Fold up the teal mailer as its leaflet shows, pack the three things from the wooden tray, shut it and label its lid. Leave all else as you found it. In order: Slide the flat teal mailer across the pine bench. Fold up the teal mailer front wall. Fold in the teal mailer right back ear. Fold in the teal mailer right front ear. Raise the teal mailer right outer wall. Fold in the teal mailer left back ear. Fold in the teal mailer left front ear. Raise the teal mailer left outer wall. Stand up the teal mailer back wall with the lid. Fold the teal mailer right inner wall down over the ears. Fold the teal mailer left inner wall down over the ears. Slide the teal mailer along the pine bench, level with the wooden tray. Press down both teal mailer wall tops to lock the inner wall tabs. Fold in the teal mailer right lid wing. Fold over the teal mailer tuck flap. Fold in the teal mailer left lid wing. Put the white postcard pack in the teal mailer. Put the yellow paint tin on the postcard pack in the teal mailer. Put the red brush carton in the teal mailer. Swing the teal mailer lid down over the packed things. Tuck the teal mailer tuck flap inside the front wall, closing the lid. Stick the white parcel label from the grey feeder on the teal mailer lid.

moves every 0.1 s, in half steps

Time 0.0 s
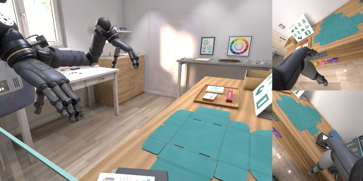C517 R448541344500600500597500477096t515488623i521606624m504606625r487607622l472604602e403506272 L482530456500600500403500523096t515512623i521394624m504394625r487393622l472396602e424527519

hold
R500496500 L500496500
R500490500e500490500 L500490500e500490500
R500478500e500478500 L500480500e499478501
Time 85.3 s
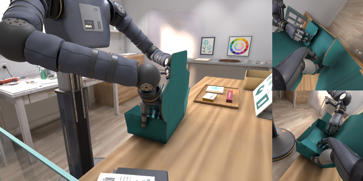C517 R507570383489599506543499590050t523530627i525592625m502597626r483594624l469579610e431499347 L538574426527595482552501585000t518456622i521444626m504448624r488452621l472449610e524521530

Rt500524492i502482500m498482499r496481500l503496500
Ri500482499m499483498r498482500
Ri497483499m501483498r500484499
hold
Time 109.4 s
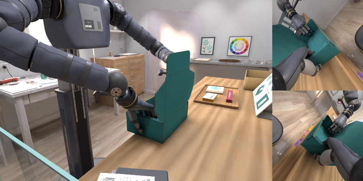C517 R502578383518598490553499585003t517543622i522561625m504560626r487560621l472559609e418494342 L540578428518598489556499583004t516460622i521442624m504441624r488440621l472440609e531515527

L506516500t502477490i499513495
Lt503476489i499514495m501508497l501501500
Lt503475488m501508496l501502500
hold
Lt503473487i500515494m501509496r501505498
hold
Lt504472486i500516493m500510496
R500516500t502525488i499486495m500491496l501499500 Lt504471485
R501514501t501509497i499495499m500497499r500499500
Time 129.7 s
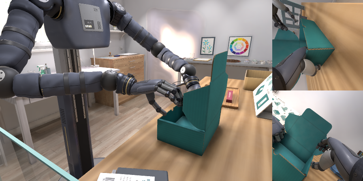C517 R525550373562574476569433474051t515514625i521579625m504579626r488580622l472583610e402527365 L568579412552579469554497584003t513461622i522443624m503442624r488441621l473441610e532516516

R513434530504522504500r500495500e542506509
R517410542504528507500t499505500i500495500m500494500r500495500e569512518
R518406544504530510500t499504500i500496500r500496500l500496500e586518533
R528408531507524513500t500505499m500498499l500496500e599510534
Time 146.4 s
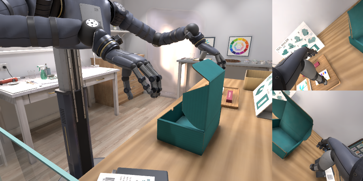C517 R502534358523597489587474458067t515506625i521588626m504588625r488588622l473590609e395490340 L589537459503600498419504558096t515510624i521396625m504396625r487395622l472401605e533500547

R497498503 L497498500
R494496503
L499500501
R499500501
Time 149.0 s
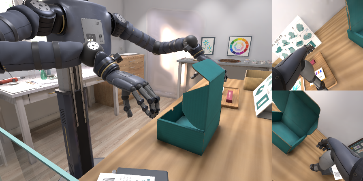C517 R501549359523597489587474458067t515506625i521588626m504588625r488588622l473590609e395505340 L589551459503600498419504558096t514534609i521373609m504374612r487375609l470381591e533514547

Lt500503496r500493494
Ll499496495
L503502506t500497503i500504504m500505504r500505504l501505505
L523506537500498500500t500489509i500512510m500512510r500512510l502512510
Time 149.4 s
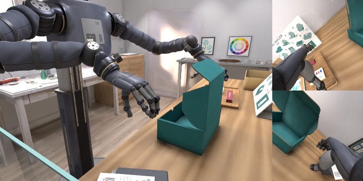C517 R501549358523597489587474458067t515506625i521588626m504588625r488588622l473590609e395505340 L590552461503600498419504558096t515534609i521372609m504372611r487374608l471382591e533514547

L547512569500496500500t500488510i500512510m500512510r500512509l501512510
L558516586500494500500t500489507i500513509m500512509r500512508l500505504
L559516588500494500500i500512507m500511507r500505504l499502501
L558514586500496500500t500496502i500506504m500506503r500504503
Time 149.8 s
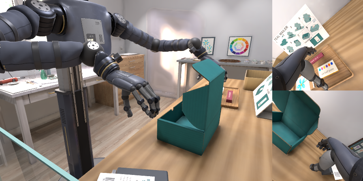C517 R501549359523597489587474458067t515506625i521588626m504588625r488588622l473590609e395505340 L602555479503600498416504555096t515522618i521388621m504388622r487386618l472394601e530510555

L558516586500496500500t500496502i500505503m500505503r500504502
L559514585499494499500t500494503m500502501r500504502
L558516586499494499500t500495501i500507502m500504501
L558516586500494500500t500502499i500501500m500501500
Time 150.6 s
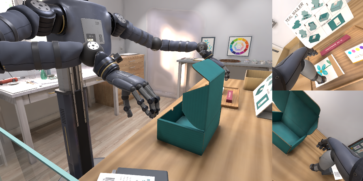C517 R501549359523597489587474458067t515506625i521588626m504588625r488588622l473590609e395505340 L627561515503600498412504547083t515498624i521402625m504397625r488390620l472396602e531507557

L511504517t500513498i500492498m500495500l499496498
Lm500493499
hold
Lt500506498l500500499
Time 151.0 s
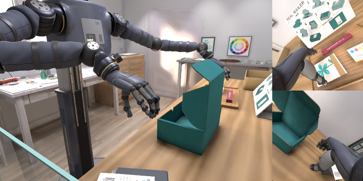C517 R501549359523597489587474458067t515506625i521588626m504588625r488588622l473590609e395505340 L628561516503600498412504548096t515514622i521392623m504391624r488390620l471392600e531508556

Ll500501500
hold
L501500501
hold
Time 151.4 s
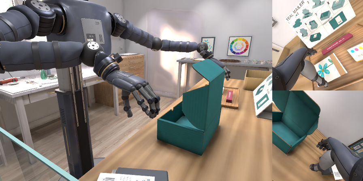C517 R501549359523597489587474458067t515506625i521588626m504588625r488588622l473590609e395505340 L628562516503600498412504548096t515515622i521392623m504391624r488390620l472393600e531508556

hold
hold
L499536496
L496570493
L496574493
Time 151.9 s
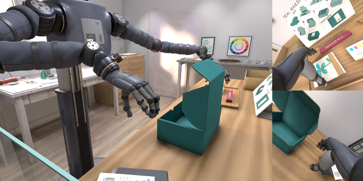C517 R501549359523597489587474458067t515506625i521588626m504588625r488588622l473590609e395505340 L627569515503600498412504548096t515515622i521392623m504391624r488390620l472393600e531511554

L500558497
L499548499
L499538499
L500522500
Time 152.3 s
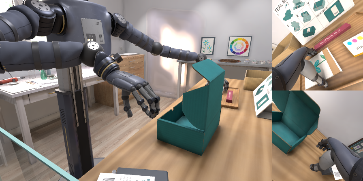C517 R501549359523597489587474458067t515506625i521588626m504588625r488588622l473590609e395505340 L627580515503600498412504548096t515515622i521392623m504391624r488390620l472393600e531516550

hold
hold
hold
Lt500493503i500505502m500505502r500505501l500503503
hold
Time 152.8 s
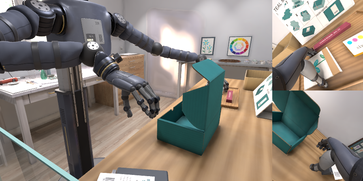C517 R501549359523597489587474458067t515506625i521588626m504588625r488588622l473590609e395505340 L627581515503600498412504548096t515516622i521393623m504392624r488391620l472394601e531516549

Lt500498501r500504501
Lm500504500r500506501l500503502
Li500507500m500505500r500506501
Lm500505500r500506500
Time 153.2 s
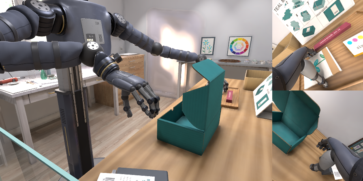C517 R501549359523597489587474458067t515506625i521588626m504588625r488588622l473590609e395505340 L627580515503600498412504547096t515515622i521399625m504396625r488399622l472398603e531516549

L499504501i500502500m500506500r500505500l501503502
Li500498501r500504500l501504502
Lm500506501r500499500
Lm500506501r500499500l500502501
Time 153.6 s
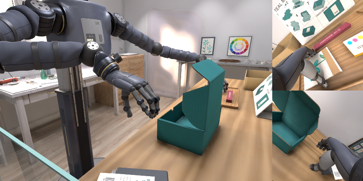C517 R501549359523597489587474458067t515506625i521588626m504588625r488588622l473590609e395505340 L627580515504600498412504548096t515516622i521398626m504400625r487401621l473401605e531516549

Li500499500l500503501
Li500498499m500501500l500503501
Lt500490503i500501500m500502500r500501500l500501500
Lt500484504i500504501m500503500r500502500l500499500
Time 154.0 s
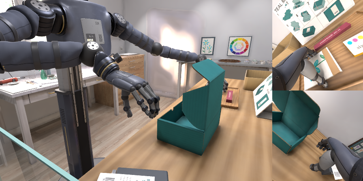C517 R501549359523597489587474458067t515506625i521588626m504588625r488588622l473590609e395505340 L627580515504600498412504548096t515515622i521399626m504401625r487401621l473404606e531516549

Lt500479505i500506501m500505500r500503500
Lt500481505m500506501
L500496500r500503501
L500480500r500503501e501484513
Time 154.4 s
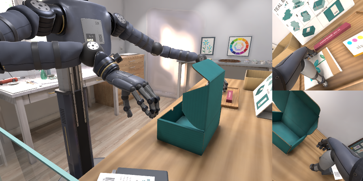C517 R501549359523597489587474458067t515506625i521588626m504588625r488588622l473590609e395505340 L627580515503600498412504548096t515514622i521400626m504401626r487401622l473403606e531516550

L500456500m500505500
L499430501
L497412500
L499398499
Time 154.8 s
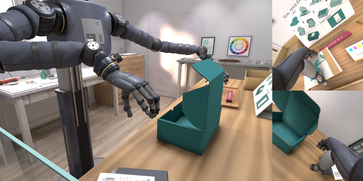C517 R501549359523597489587474458067t515506625i521588626m504588625r488588622l473590609e395505340 L627564515504600498412504548096t515514622i521400626m504402626r487401622l473403606e531509555

L487410484500502500500
L469440460500504500500
L449470438500504500500
L438488424500506500500
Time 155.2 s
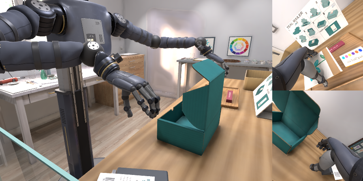C517 R501549359523597489587474458067t515506625i521588626m504588625r488588622l473590609e395505340 L619553505504600498413504550096t515514622i521400626m504402626r487401622l473403606e529504560

L432496418500506500500
L429500415500506500500
L429500415500506503500
L429500415500506503500e506508489
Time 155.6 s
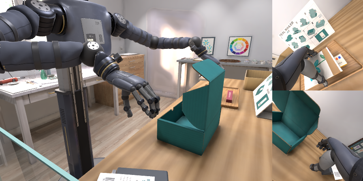C517 R501549359523597489587474458067t515506625i521588626m504588625r488588622l473590609e395505340 L604553486503600498416504554096t515514622i521400626m504402626r487401622l473403606e528505561

L431500414500506500500e507514482
L431500414500506500500
L429500415499506501500
L431500416499506501500
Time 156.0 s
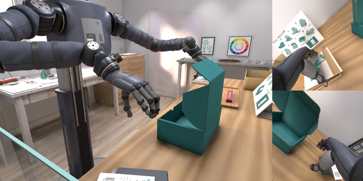C517 R501549359523597489587474458067t515506625i521588626m504588625r488588622l473590609e395504340 L588553468503600498418504557096t515514622i521400626m504402626r487401622l473403606e530510556

L431500416500504500500
L428500416500504500500t499482504r500502500
L428500416
L428500416
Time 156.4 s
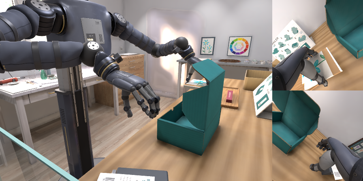C517 R501549359523597489587474458067t515506625i521588626m504588625r488588622l473590609e395504340 L573553450503600498419504559096t515513623i521400626m504402626r487401622l473403606e532518545

L427502418
L428502419e507532425
L444502438
L473500470
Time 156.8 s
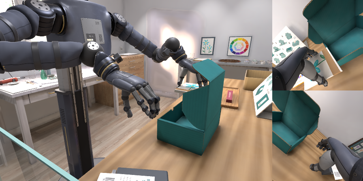C517 R501549358523597489587474458067t515506625i521588626m504588625r488588622l473590609e395505340 L559554435503600498419504559096t515513623i521400626m504402626r487401622l473403606e533525530

L494498494
hold
hold
hold
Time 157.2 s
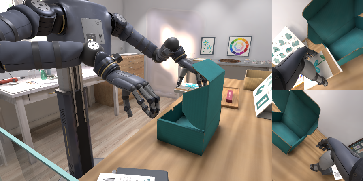C517 R501549359523597489587474458067t515506625i521588626m504588625r488588622l473590609e395505340 L560553435503600497419504559096t515513623i521400626m504402626r487401622l473403606e533526529

L480500466
L460500432
L452500418
L453498419
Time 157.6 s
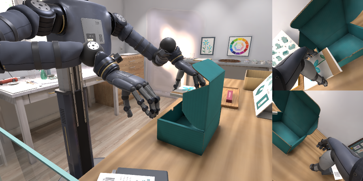C517 R501549358523597489587474458067t515506625i521588626m504588625r488588622l473590609e395505340 L552554421503600498419504559096t515513623i521400626m504402626r487401622l473403606e533529517

L455500421
L459500422e493504417
L475506421e492498421
L496510419e489494424
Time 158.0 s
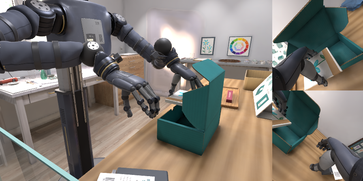C517 R501549359523597489587474458067t515506625i521588626m504588625r488588622l473590609e395505340 L545555404503600498419504559096t515513623i521400626m504402626r487401622l473403606e531531499

L513518417e489490426
L520524421
L514542452
L506562486t499484504r501503501
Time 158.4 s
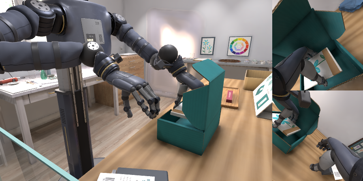C517 R501549358523597489587474458067t515506625i521588626m504588625r488588622l473590609e395505340 L548562390503600498419503559096t515513623i521400626m504402625r487401622l473403606e528529486

L503572503
L501570504
L500562500
L499552499r500502500
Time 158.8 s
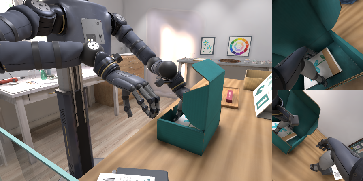C517 R501549359523597489587474458067t515506625i521588626m504588625r488588622l473590609e395505340 L548577390503600498419504559096t514514622i521400626m504402625r488401622l473403606e524534487

L500538500e493506501
L500524503e499502501
L500510503
hold
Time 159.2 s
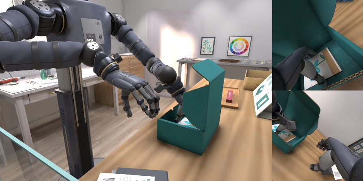C517 R501549359523597489587474458067t515506625i521588626m504588625r488588622l473590609e395505340 L548581390503600497419504559096t514514622i521400626m504402625r488401622l473403606e523535487

hold
L501506501t500487503i500504501m500503500
Lt500496501i500501500m500501500r500501500
L500500503t500501500i500499500m500499500r500499500l500499500
L500492503t500502499i500497499m500497500r500497500l500498499
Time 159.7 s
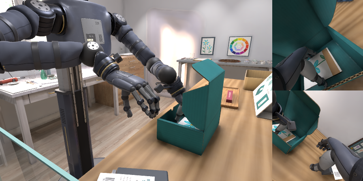C517 R501549359523597489587474458067t515506625i521588626m504588625r488588622l473590609e395505340 L548581390503600497419504559096t514516622i521400626m504401625r488401622l473404606e523535487

L500468503t500503498i500495498m500496500r500496500l500497498
L499440501
L497422503t500499500i500495498m500493499r500493499l499493496
L493416507t500497502i500494498l499493496
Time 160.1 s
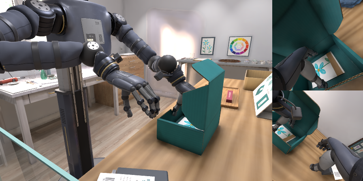C517 R501549359523597489587474458067t515506625i521588626m504588625r488588622l473590609e395505340 L547567391503600497419504559096t514517621i520399626m504395625r488394621l473402605e525533487

L486420525t501497502i500493498m500495499r500495499e523480514
L477434551e523488534
L476452578e518500558
L480468593t500499500l499496498e514506574
